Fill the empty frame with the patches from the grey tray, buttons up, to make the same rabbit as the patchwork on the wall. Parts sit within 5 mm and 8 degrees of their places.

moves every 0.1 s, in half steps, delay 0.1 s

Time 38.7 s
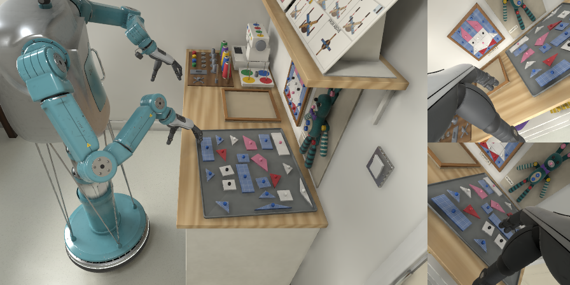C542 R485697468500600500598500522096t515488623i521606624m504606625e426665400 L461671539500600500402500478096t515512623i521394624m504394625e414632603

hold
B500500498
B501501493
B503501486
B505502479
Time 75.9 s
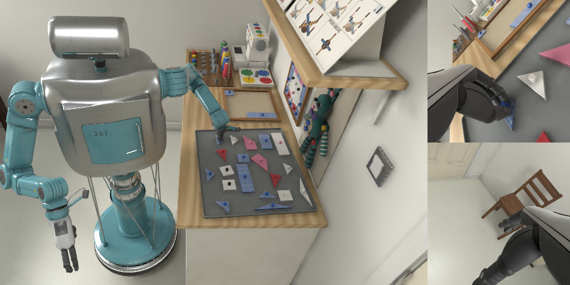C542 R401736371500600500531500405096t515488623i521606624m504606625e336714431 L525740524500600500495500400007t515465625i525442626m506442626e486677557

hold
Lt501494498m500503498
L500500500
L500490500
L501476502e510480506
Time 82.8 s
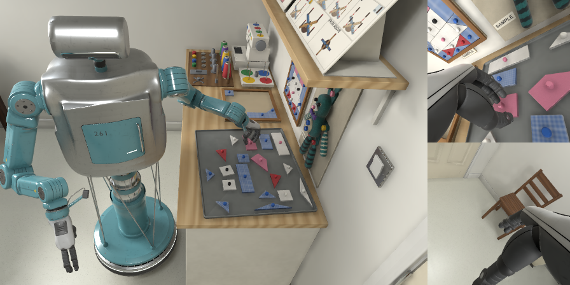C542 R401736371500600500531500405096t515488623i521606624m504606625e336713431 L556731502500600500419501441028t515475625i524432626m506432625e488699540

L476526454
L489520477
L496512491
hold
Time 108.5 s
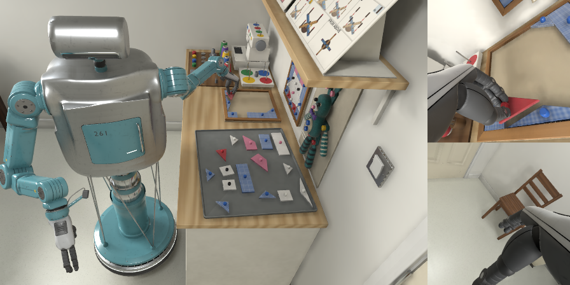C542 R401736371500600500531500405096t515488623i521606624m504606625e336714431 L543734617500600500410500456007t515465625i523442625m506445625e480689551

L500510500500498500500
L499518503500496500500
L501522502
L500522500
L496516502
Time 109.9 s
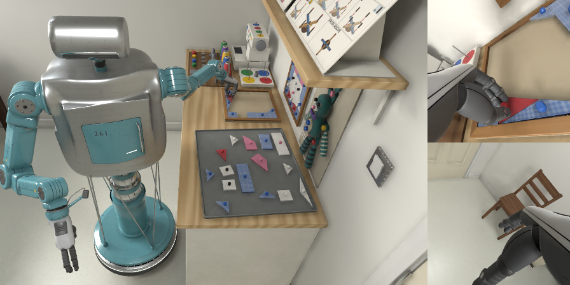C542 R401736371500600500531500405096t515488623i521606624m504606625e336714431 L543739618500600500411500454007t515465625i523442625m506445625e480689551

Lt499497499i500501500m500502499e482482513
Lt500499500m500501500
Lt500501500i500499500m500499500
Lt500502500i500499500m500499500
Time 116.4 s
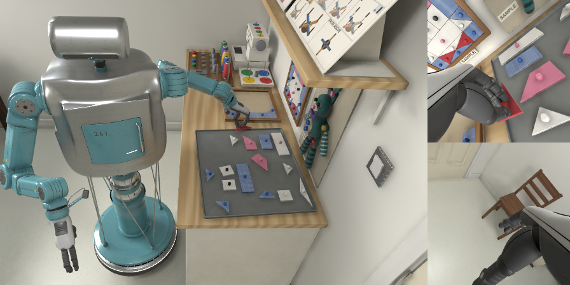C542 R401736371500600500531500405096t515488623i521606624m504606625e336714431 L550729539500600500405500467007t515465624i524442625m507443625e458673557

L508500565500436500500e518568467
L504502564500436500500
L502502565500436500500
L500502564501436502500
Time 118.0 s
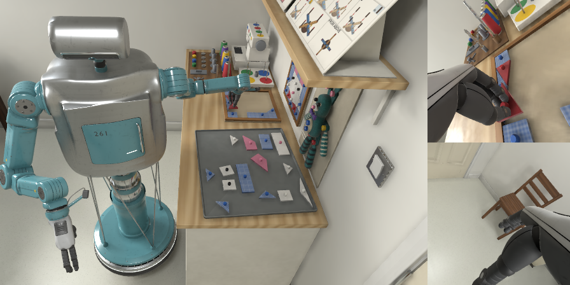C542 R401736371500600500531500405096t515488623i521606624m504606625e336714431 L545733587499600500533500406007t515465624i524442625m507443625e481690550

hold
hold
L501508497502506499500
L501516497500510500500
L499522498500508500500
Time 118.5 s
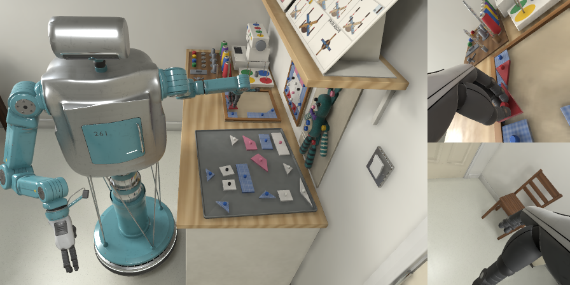C542 R401736371500600500531500405096t515488623i521606624m504606625e336714431 L545734587500600500532501405007t515465624i524442625m507443625e481691549

L499522498499504498500
L496516497
L494510496
L495506498
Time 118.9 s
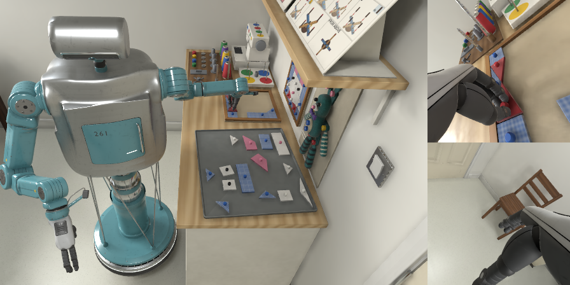C542 R401736371500600500531500405096t515488623i521606624m504606625e336714431 L544739586500600500528500404007t515465624i524442625m507443625e479692548

L497506499
hold
hold
L500500500t499496499i500502500m500502500
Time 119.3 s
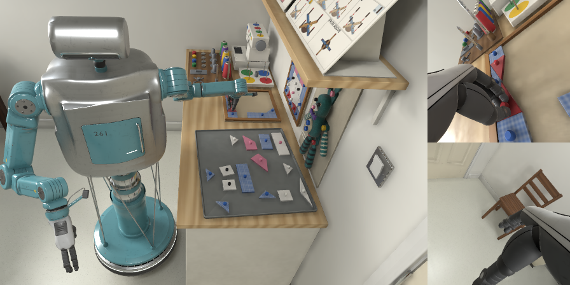C542 R401736371500600500531500405096t515488623i521606624m504606625e336714431 L544739586500600500528500404007t515465624i524442626m507443626e478692548

Lt500499500i500501500m500501500
Lt500501500i500499500m500499500
Lt500501500
Lt500502500i500498500m500498500
L500496500t500503500i500497500m500497500
L500480500t500506500i500494500m500492500
L503462496500502500500t500508500i500492500m500490500
L511460477500508500500t500506500m500493500
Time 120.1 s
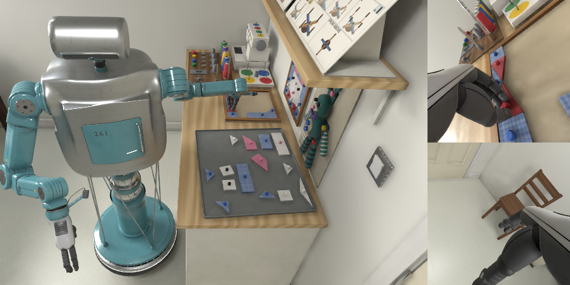C542 R401736371500600500531500405096t515488623i521606624m504606625e336714431 L543738586500600500528500404015t515469625i524438626m507439626e478692548

L522468454500518500500t500503500
L538478422501530502500
L551486396501540502500e518502496
L557492382500544500500e528504493
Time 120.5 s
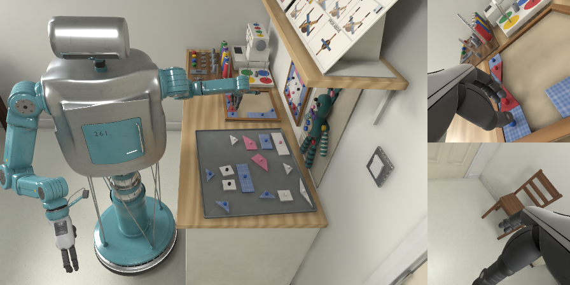C542 R401736371500600500531500405096t515488623i521606624m504606625e336714431 L548731577500600500516500401027t515474625i524432626m507432626e479691549

L557492382498542501500e537508489
L557494382498538501500e548510484
L559494381498536501500e558508482
L559496381497534499500e564508476
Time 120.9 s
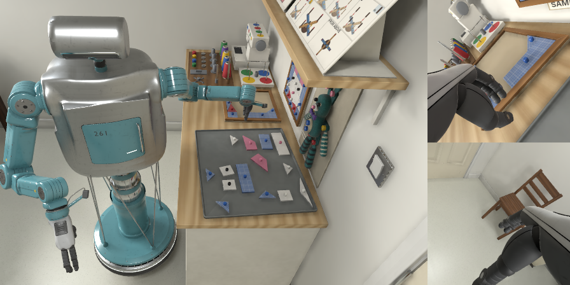C542 R401736371500600500531500405096t515488623i521606624m504606625e336713431 L560729552500600501485501401027t515474625i524432626m507432626e487693547

L557498382497532499500e568506470
L557498382500530500500e571504464
L557498382500528500500e577502457
L557500382498524501500e579500452
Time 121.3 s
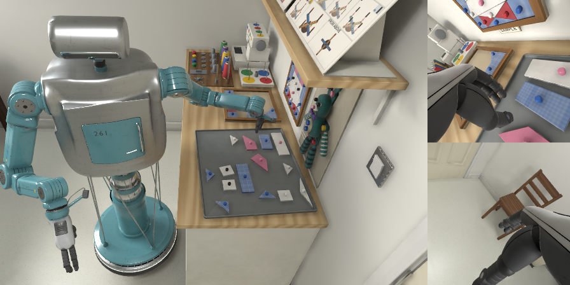C542 R401736371500600500531500405096t515488623i521606624m504606625e336713431 L572728527500600501462500407027t515474625i524432626m507432626e501694541

L557500382498522501500e577498443
L557502382499520498500e576494437
L559502381499520498500e574490432
L559504381497516499500e570486425
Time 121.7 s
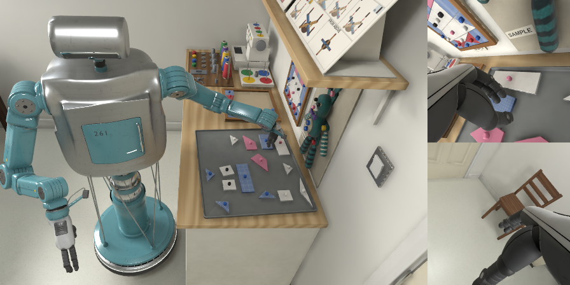C542 R401736371500600500531500405096t515488623i521606624m504606625e336714431 L584728502500600501447501415027t515474625i524432626m507432626e518693529

L557504382498514501500
L557506382498512501500
L557506382497510499500
L555508383499506498500
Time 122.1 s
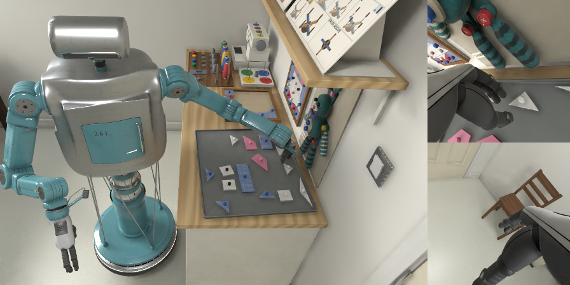C542 R401736371500600500531500405096t515488623i521606624m504606625e336714431 L597730477499600501439500421027t515474625i524432626m507432626e533690511

L553510388499504498500
L548516400497504499500
L538522418
L524524444
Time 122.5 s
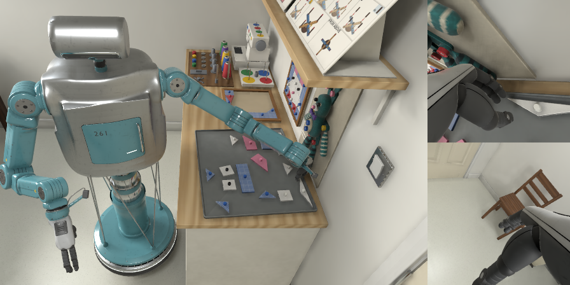C542 R401736371500600500531500405096t515488623i521606624m504606625e336714431 L608732454500600501436500423027t515474625i524432626m507432626e539685486

L511522468
L502516486
hold
hold
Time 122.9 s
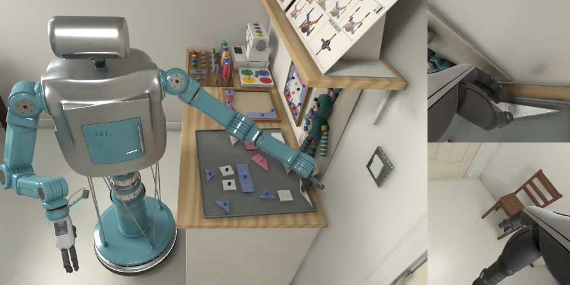C542 R401736371500600500531500405096t515488623i521606624m504606625e336714431 L612735447500600500436500423027t515474625i524432626m507432626e539683475

L499502498
hold
hold
L499514498t500493500i500506500m500506500
L499528498
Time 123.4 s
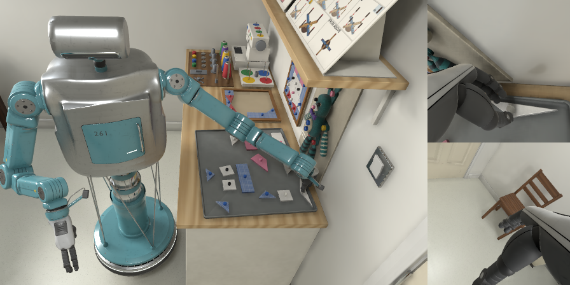C542 R401736371500600500531500405096t515488623i521606624m504606625e336714431 L612736446500600500436500424027t515474625i524432626m507432626e539683475

L499526498t500494500i500506500m500506500
L502516499t500495500i500506500m500506500
L500508500t500495500i500506500m500506500
Lt500495500i500506500m500506500
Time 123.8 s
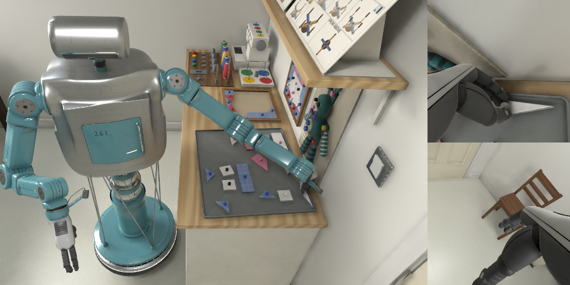C542 R401736371500600500531500405096t515488623i521606624m504606625e336714431 L612741446500600500436500423011t515466625i524440626m507440626e538684473

Lt500500499i500507500m500501500
Lt500496499i499502499m499502499
Lt500493498i499502498m499503498
hold
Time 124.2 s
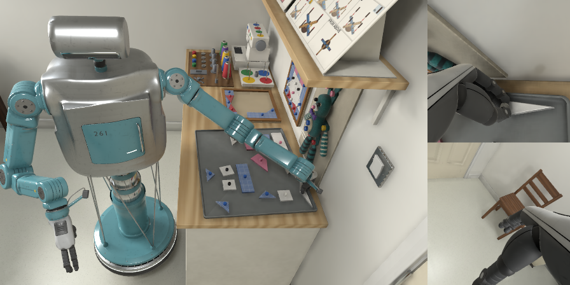C542 R401736371500600500531500405096t515488623i521606624m504606625e336714431 L611740446500600500436500423008t515466625i524444626m506442626e538684473

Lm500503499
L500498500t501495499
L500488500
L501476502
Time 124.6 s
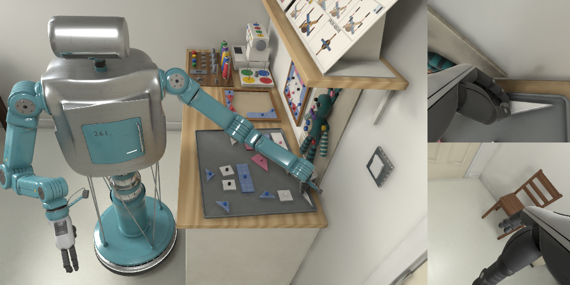C542 R401736371500600500531500405096t515488623i521606624m504606625e336714431 L611740446500600500436500424007t515465625i524444625m506442626e538684473

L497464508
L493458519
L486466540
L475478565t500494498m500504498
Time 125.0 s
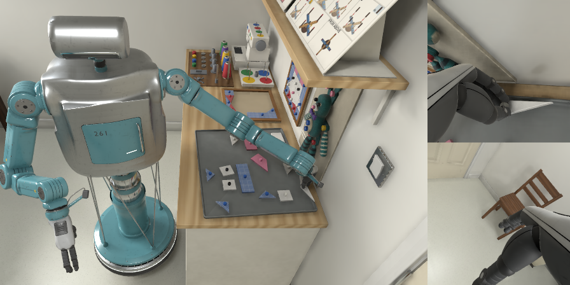C542 R401736371500600500531500405096t515488623i521606624m504606625e336714431 L610733449500600500436500424007t515465625i524443625m506443626e539684477

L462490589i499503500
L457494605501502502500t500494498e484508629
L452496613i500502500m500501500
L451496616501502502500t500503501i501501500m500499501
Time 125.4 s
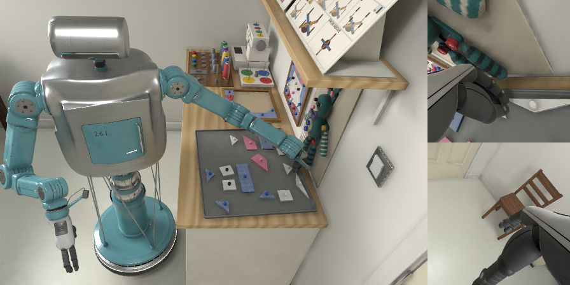C542 R401736371500600500531500405096t515488623i521606624m504606625e336714431 L603731468500600500435500424000t516459623i523446625m506446624e537687500

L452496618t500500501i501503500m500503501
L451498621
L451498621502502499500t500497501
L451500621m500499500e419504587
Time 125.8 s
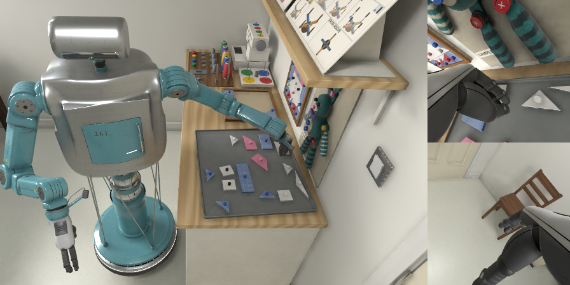C542 R401736371500600500531500405096t515488623i521606624m504606625e336714431 L592730492500600499434499425000t515460624i524449625m506449625e526690523

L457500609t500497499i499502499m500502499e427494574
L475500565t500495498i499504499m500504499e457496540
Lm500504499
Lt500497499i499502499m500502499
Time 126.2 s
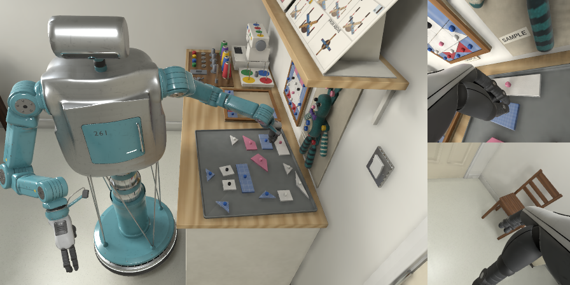C542 R401736371500600500531500405096t515488623i521606624m504606625e336714431 L585729510500600500433500425000t515458624i524449625m506450625e512690538

L501500497500500500500
L511496477500498500500t500501500i500498501m500498500
L524496449501494502500t500509500i501490501m500490501
L539496413501490502500t500515500i502485500m500486500
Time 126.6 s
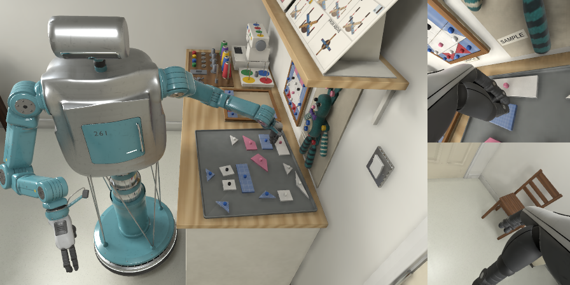C542 R401736371500600500531500405096t515488623i521606624m504606625e336714431 L587729507500600500434500425000t515459624i524448626m506448625e513690537

L548496391500488500500t500514500i500485500m500485500e583490414
L553496382500488500500i499490500e586480402
L554498381500488500500i499496500
L552502389500488500500e565470394
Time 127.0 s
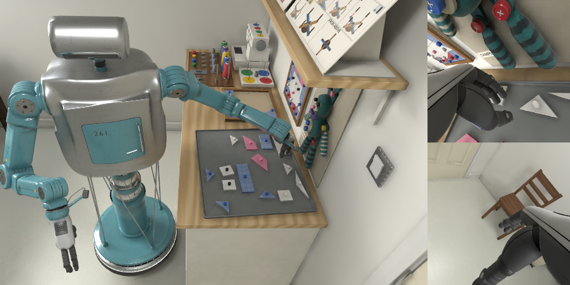C542 R401736371500600500531500405096t515488623i521606624m504606625e336714431 L596729485499600501441500419026t515473624i524433626m507433625e529688520

L547504398499488498500e555460401
L541512410497490499500e540466402
L537526418497490499500e518488394
L530534433e505500403
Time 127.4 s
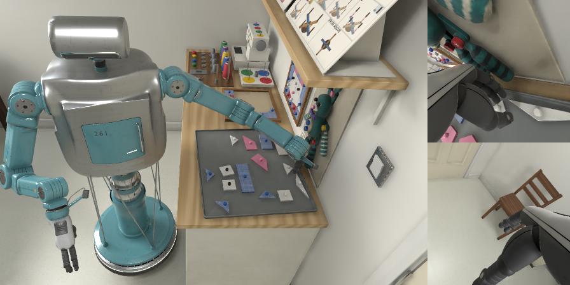C542 R401736371500600500531500405096t515488623i521606624m504606625e336714431 L606730464499600501448500414027t515474624i524432626m507432625e541681497

L517528457499498498500
L508518479
hold
hold
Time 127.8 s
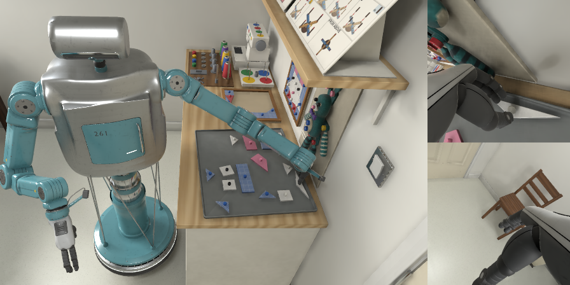C542 R401736371500600500531500405096t515488623i521606624m504606625e336714431 L610736457500600500450500413027t515474624i524432626m507432625e541681482

hold
L500514496t500495500i500506500m500505500
L499528494
L497528495i500506500m500505500
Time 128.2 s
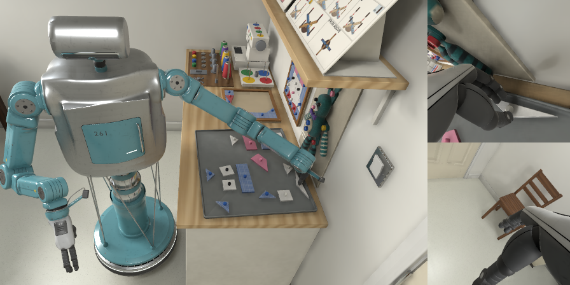C542 R401736371500600500531500405096t515488623i521606624m504606625e336714431 L610737456500600500450500413023t515472624i524435626m507434625e541682482

L500516500t500496500i500506500m500505500
L501506502i500506500m500505500
Lt500496500i500506500m500505500
Lt500496500i500507499m500505500
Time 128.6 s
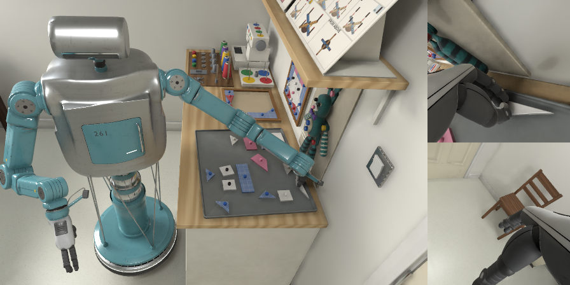C542 R401736371500600500531500405096t515488623i521606624m504606625e336714431 L610741456500600500450500413011t515468624i524442626m507440625e540683480

Lt500496500i500507499m500505500
Lt500498499i499502499m500501499
Lt500495498m500502498
hold
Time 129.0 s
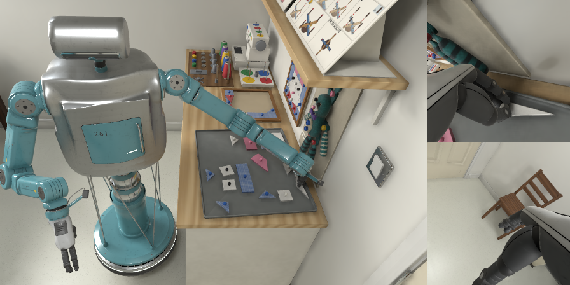C542 R401736371500600500531500405096t515488623i521606624m504606625e336714431 L610740456500600500450500413007t515467625i524447625m507443626e540683480

Lt500493499i500503500m500504499
L500488500t500494499
L500476500
L497462508i499503499
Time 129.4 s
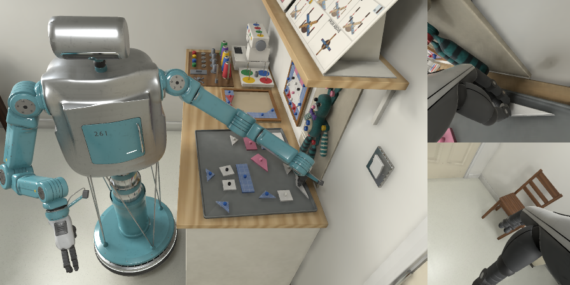C542 R401736371500600500531500405096t515488623i521606624m504606625e336714431 L609739456500600500450500413006t515465624i524447626m507442626e541683480

L493456519
L482466542
L473480564
L466490582501502502500
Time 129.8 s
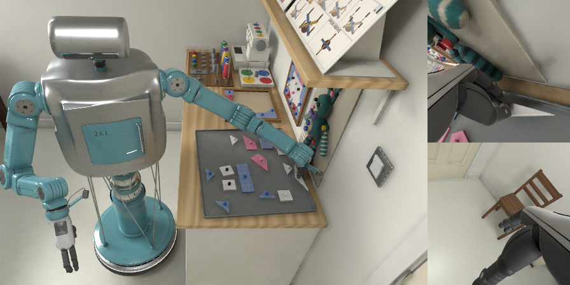C542 R401736371500600500531500405096t515488623i521606624m504606625e336714431 L607732462501600500450500413006t515466624i524447626m507443626e542681489

L461494591499504503500e478504608
L455496601
L451498612501502502500
L450498619502504499500
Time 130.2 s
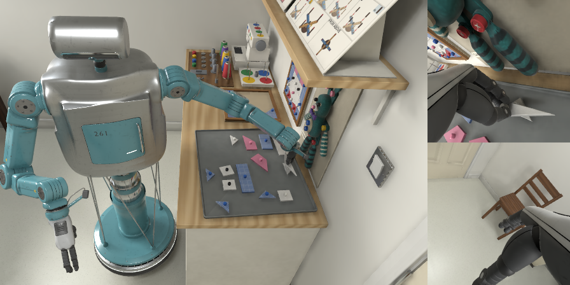C542 R401736371500600500531500405096t515488623i521606624m504606625e336714431 L598730481500600499448499415006t515466624i524447626m507443626e537682512

L450498623
L448496624503502501500e420506593
L449498621501502502500e415498587
L449498621e412494580
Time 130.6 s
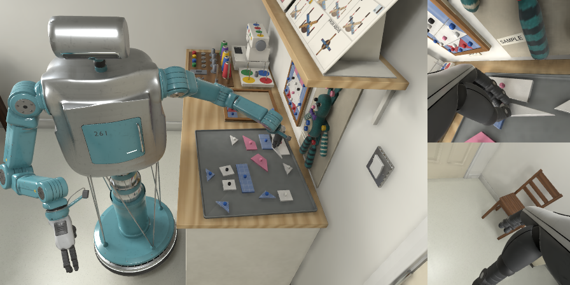C542 R401736371500600500531500405096t515488623i521606624m504606625e336714431 L587730507500600500446500416006t515466624i524447626m507443626e522685533

L449500621502502499500e403502566
L448500620502504499500e400498556
L448500620
L448500620500502500500e403498533
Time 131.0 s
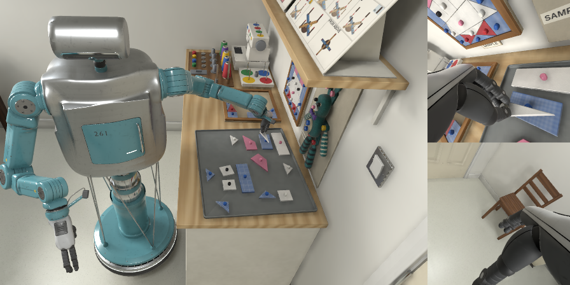C542 R401736371500600500531500405096t515488623i521606624m504606625e336714431 L575729536500600500444500417006t515466624i524447626m507443626e496684550

L450502619501504502500e403514515
L450504619t501494498i499501499m499505498e410512507
L448504620502502499500
L448502620502502499500e430486511
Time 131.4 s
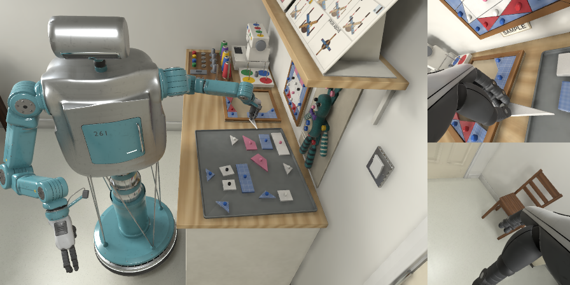C542 R401736371500600500531500405096t515488623i521606624m504606625e336713431 L566730558500600500442499418006t516466624i524447626m507443626e482686553

L448502620500504500500e441496501
L448502620e452508492
R500500500 L448504620500502500500e463508491
L453504611502502499500e478510491
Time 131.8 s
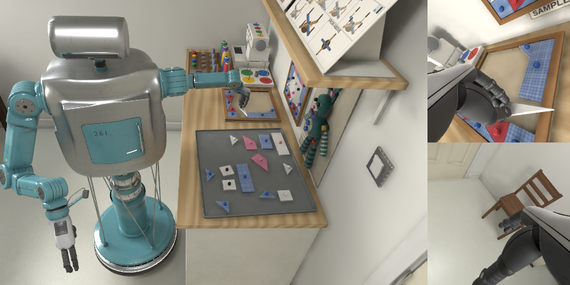C542 R401736371500600500531500405096t515488623i521606624m504606625e336714431 L555730583500600499441499420006t516465624i524446626m506443626e469684553

L460506592502502499500e487504495
L473512564e494498501
L484518536e498500501
L494518516
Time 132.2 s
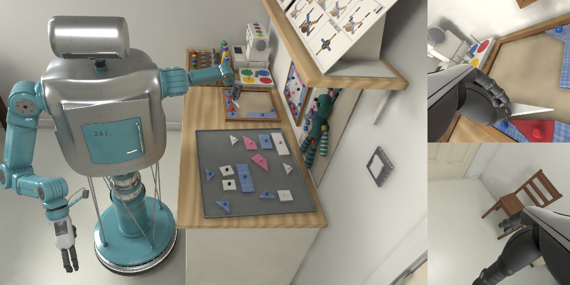C542 R401736371500600500531500405096t515488623i521606624m504606625e336714431 L547732601500600500440500420006t516465624i524446626m506443626e465685553

L497510504500502500500
L500502500
Lt499495499
hold
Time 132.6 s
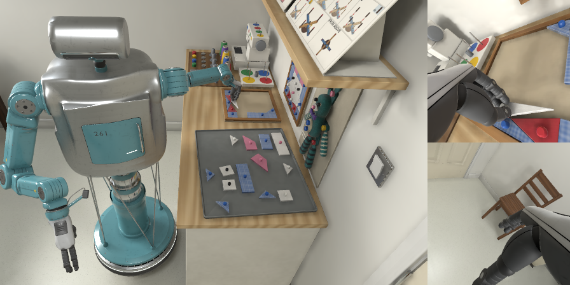C542 R401736371500600500531500405096t515488623i521606624m504606625e336714431 L547734602500600500439500421006t516465624i524446626m506443626e465685552

hold
L501500497504508498500
L503502496505514497500
L503506496503510496500
